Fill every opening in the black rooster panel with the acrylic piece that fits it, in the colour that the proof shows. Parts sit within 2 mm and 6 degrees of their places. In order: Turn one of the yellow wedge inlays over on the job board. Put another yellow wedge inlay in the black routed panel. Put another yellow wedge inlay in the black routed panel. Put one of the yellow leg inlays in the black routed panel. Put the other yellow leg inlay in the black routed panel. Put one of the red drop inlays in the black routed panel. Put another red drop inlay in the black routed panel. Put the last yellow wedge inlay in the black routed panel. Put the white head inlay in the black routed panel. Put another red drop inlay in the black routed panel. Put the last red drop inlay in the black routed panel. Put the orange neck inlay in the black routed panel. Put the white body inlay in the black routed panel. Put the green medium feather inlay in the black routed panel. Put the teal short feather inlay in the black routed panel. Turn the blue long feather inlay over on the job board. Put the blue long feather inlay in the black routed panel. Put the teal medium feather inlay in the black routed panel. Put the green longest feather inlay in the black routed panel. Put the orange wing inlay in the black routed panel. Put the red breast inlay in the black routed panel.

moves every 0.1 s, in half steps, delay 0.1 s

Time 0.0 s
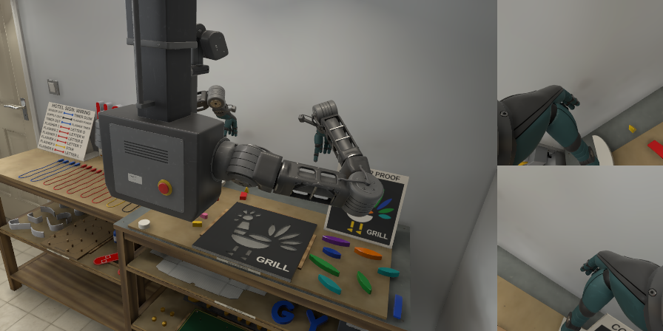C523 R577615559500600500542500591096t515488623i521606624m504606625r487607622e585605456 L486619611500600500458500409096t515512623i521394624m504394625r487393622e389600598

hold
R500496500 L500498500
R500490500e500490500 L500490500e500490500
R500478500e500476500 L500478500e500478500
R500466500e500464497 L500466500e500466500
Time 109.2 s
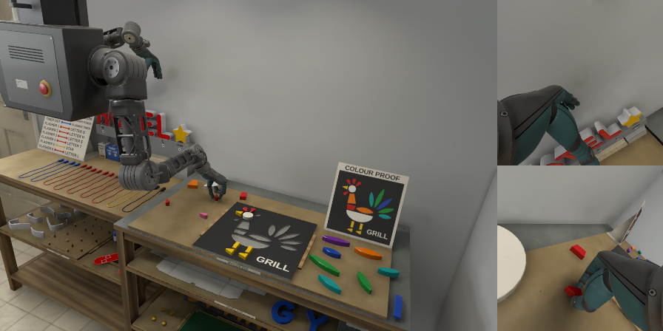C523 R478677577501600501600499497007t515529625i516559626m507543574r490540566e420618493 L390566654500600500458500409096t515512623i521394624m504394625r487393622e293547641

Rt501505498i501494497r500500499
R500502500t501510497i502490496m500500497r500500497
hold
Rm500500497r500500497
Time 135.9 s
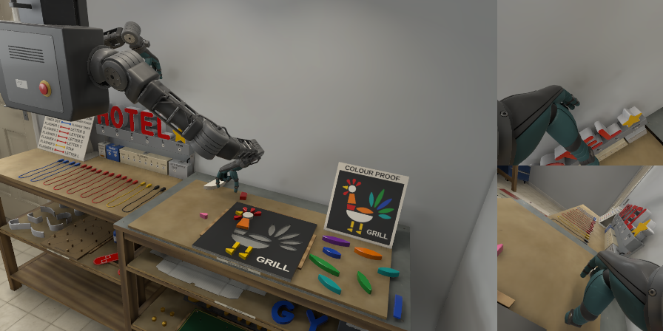C523 R484668589499600499411499546049t515503624i515591626m507544574r490540566e472590507 L390566654500600500458500409096t515512623i521394624m504394625r487393622e293547641

R449502633501514498500
R455508615501512498500
R470512581501508498500
R483516545
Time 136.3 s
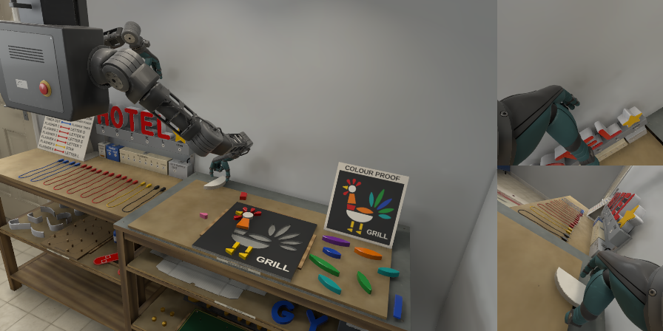C523 R475670613499600500415500553049t515503624i515591626m507544574r490540566e466594526 L390566654500600500458500409096t515512623i521394624m504394625r487393622e293547641

R493516515500502500500
R498514503
R500510500
R502506501
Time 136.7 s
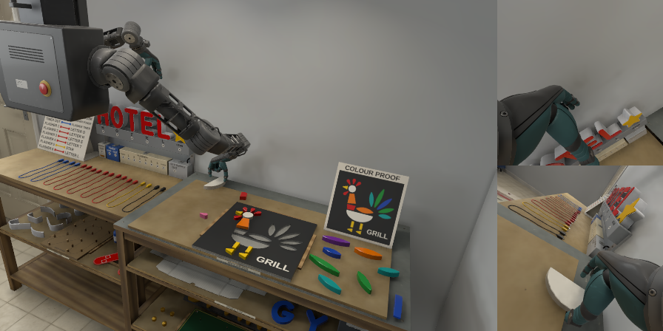C523 R474672615499600500416500554049t515503624i515591626m507544574r490540566e465594529 L390566654500600500458500409096t515512623i521394624m504394625r487393622e293547641

hold
hold
R500500497
hold
hold
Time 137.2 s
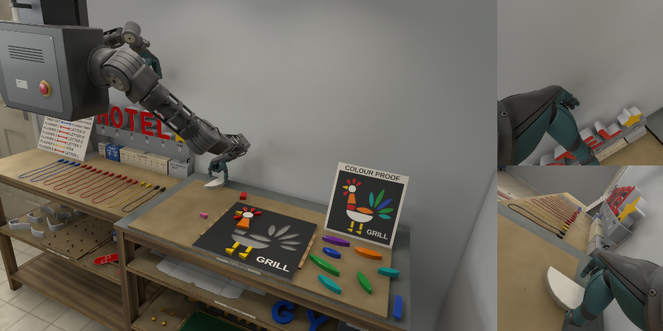C523 R474673615499600500416500554049t515503624i515591626m507544574r490540566e465595529 L390566654500600500458500409096t515512623i521394624m504394625r487393622e293547641

hold
R500508500t500505500i500496500
R501518498501500498500
R500522497t500505500i500496500
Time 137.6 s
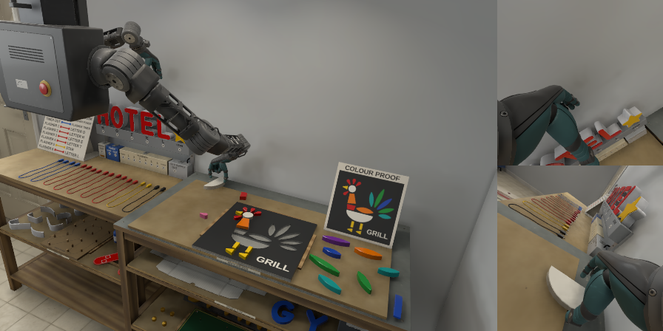C523 R474675615500600500416500554044t515506624i515588626m507544574r490540566e464595530 L390566654500600500458500409096t515512623i521394624m504394625r487393622e293547641

R498520499t500504500i500496500
R500514500t500504500i500496500
R500508503t500504500i500496500
Rt500504500i500496500
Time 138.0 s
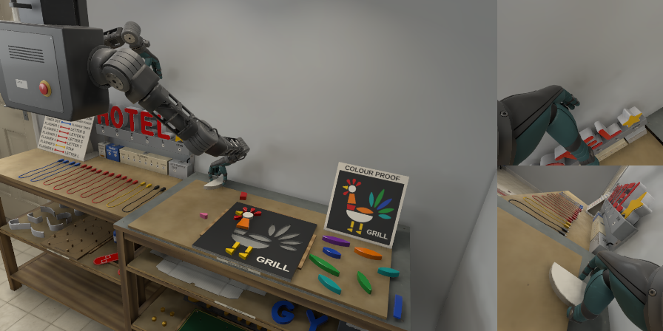C523 R474678615500600500416500554037t515511624i515583626m507544574r490540566e463596531 L390566654500600500458500409096t515512623i521394624m504394625r487393622e293547641

R500502500t500503500i500496500
Rt500503500i500495500
Rt500503500i500495500
Rt500499500i500500499
Rt500508499i500492499m500500499r500500499
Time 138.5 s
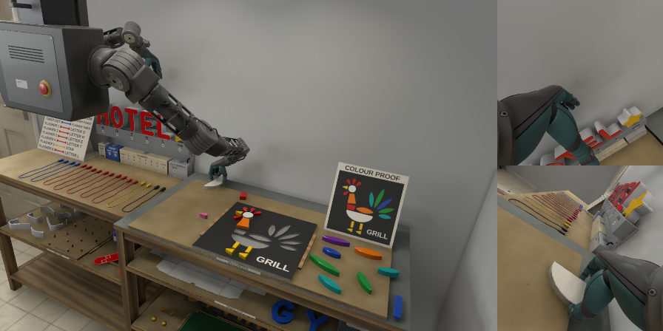C523 R474678615500600500416500554033t515513624i515579626m507544574r490540566e463596531 L390566654500600500458500409096t515512623i521394624m504394625r487393622e293547641

Rt501517497i501484497m500500497r500500497
R500498500t502524496i503477496
R500488500i503478496m500500497r500500497
R501474498t502524495i503476495m500500497r500500497
R504460495500502500500m500500497
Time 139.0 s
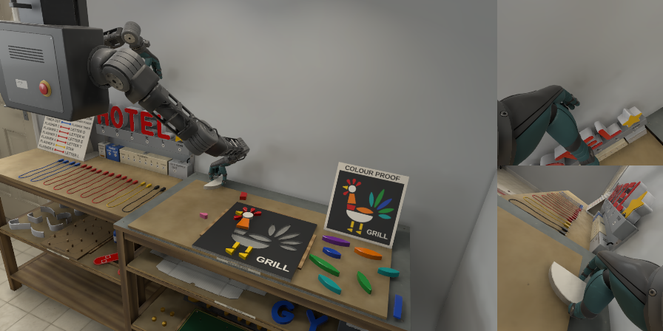C523 R474677615500600500416500554030t515516624i516577625m507544570r490540562e464595529 L390566654500600500458500409096t515512623i521394624m504394625r487393622e293547641

R507452485500506500500m500500497r500500497
R514456460502514501500e531486428
R523468432502524501500m500500497r500501497e535482398
R535484400503534500500
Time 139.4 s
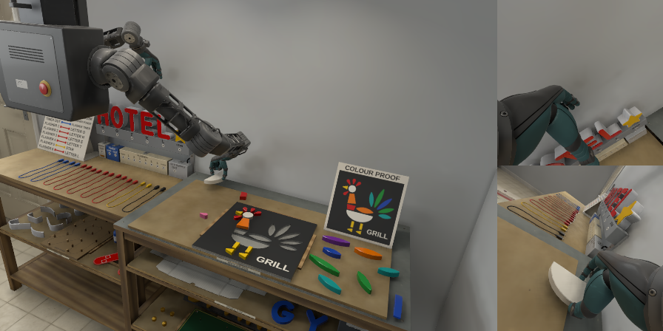C523 R476668609500600501420500560029t515516624i516577625m507544567r490541559e469593515 L390566654500600500458500409096t515512623i521394624m504394625r487393622e293547641

R541496380501542498500m500500497r500501498
R544500367501546498500
R545500368501546498500e518424367
R543500381501542498500m500501499r500501499e518414392
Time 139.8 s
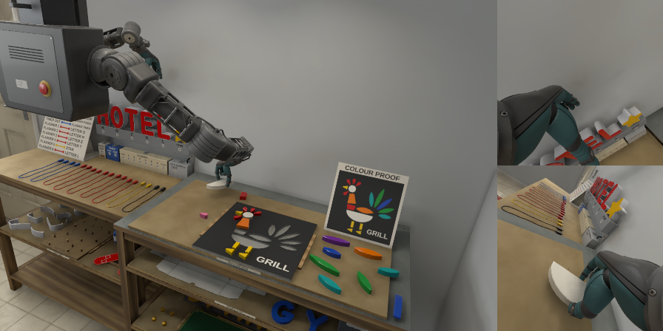C523 R484666585502600502440500580029t515516624i516577625m507544563r490542557e474582486 L390566654500600500458500409096t515512623i521394624m504394625r487393622e293547641

R537502394501538498500e514416417
R533502404501534498500
R530502407501530498500
R530502414500528497500e491450447
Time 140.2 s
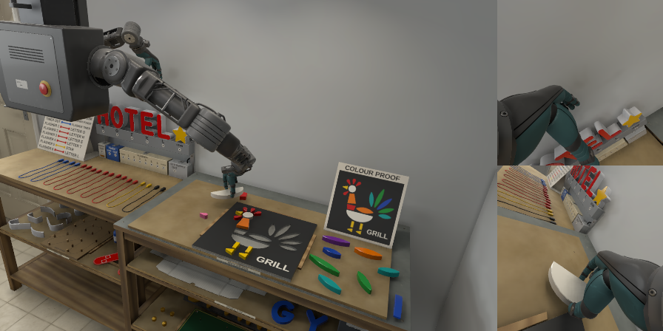C523 R491666564503600502463499593030t515516624i516577625m507545563r490543556e476566472 L390566654500600500458500409096t515512623i521394624m504394625r487393622e293547641

R524502417498528499500e470478438
R525504403500534500500e437510418
R534504379501542498500e400536401
R542504363500546497500e373550400
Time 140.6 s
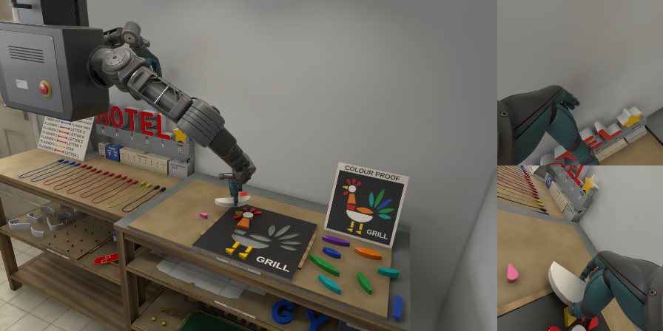C523 R495666549504600502481499598030t515516624i516577625m507545563r490543556e470564461 L390566654500600500458500409096t515512623i521394624m504394625r487393622e293547641

R543502361500548497500e361562421
R541502367500548497500e361566447
R539504370498546499500e369570473
R533506386498540499500e391566496
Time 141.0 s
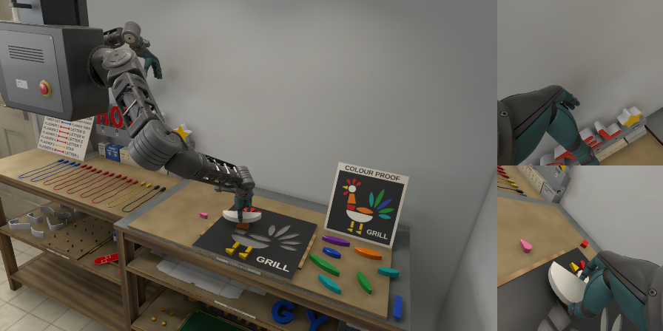C523 R505666521507600500515499599030t515516624i516577625m507545563r490543556e442576445 L390566654500600500458500409096t515512623i521394624m504394625r487393622e293547641

R527510407498534499500e420558511
R520514439498524499500e450540514
R513518467498514499500
R507516488
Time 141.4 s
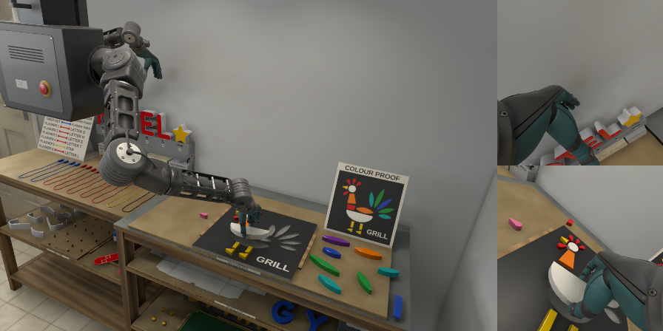C523 R511668500508600497540500592030t515516624i516577625m507545563r490543556e424589446 L390566654500600500458500409096t515512623i521394624m504394625r487393622e293547641

R502514497t503523495
R499510502
R500506503
hold
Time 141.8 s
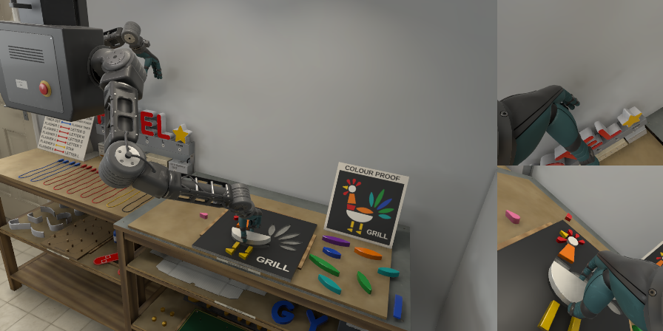C523 R512671499508600497541500591030t516516624i516577625m507545563r490543556e424590447 L390566654500600500458500409096t515512623i521394624m504394625r487393622e293547641

R502500501
R500500500
hold
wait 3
R501498498500500497500
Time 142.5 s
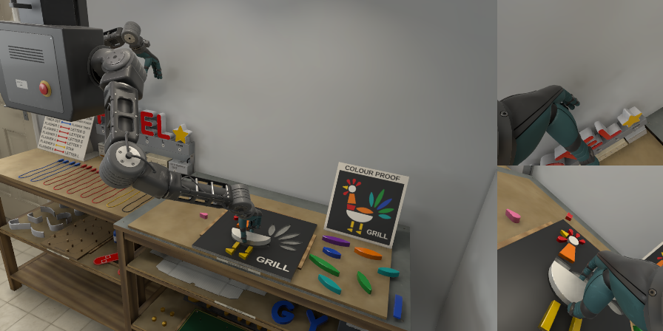C523 R512671499508600497541500591030t516516624i516577625m507545563r490543556e424590447 L390566654500600500458500409096t515512623i521394624m504394625r487393622e293547641

R504498495499500494500
R504500495499500494500
hold
R502504501
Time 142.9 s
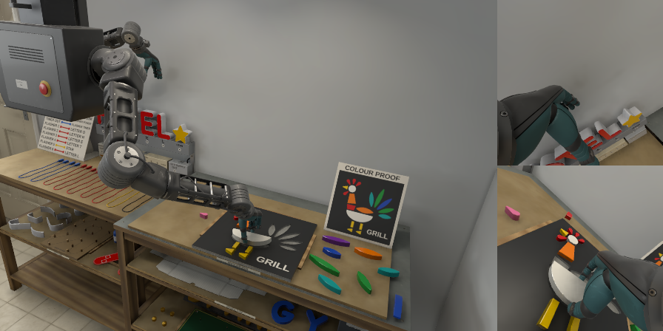C523 R512671498511599496541499591030t516516624i516577625m507545563r490543556e423590447 L390566654500600500458500409096t515512623i521394624m504394625r487393622e293547641

R499506502
R495506503
R493504505
R498506503502500504500
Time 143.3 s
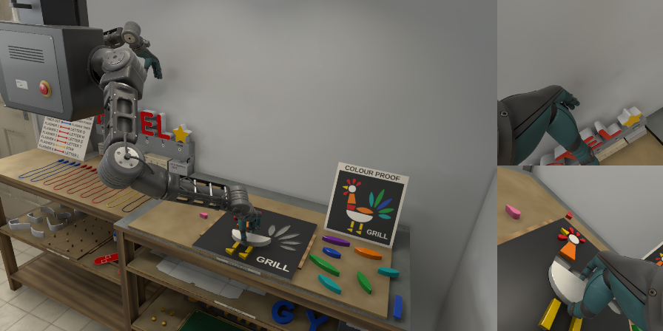C523 R512673499511599496541499591030t516516624i516577625m507545563r490543556e423590447 L390566654500600500458500409096t515512623i521394624m504394625r487393622e293547641

R502506501504500508500
R504506498504498511500
R504506498506500512500
hold
